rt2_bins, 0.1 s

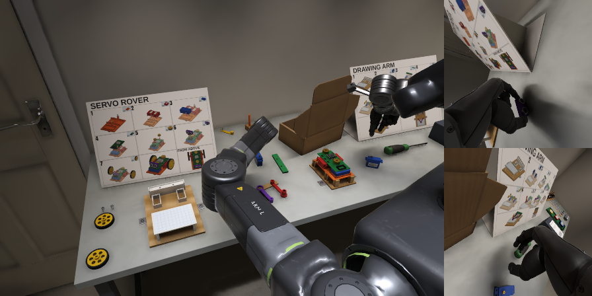R 428 -500 110, 0 0 -100, 19 -98 0, 36, tips 15 22 124, 24 72 125, 6 72 125, -10 40 66, -22 39 60. L 597 41 26, -18 29 -94, -85 -53 0, 23, tips 15 -20 124, 16 -73 125, 6 -44 67, -10 -40 60, -21 -40 54. Base. Camera -22 424 667, 70 -42 -57, -54 -84 -4

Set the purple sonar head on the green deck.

0 128 128 128 128 128 128 161 128 128 128 128 128 128 128 128 128 128 128 128 128 128 128 128 128 129 128 128 128 232 128 128 128 128 128 128 128 128 127 128 127 127 128 127 127 128 128 128
